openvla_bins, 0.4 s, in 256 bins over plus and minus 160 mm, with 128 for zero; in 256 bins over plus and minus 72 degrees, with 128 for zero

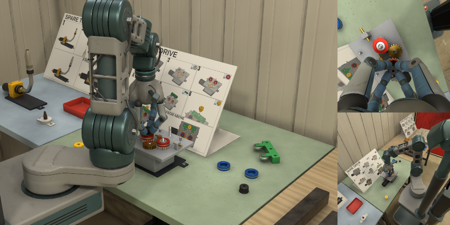R -67 45 1517, 1 91 42, -90 -18 40, 18, tips 0 -19 156, 17 0 157, 0 18 157, -20 0 157. Base. Camera 1631, -1 -91 -42

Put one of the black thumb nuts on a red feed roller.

127 128 128 128 203 163 6 128 128 128 128 128 128 128 128 128 128 128 128 128 128 128
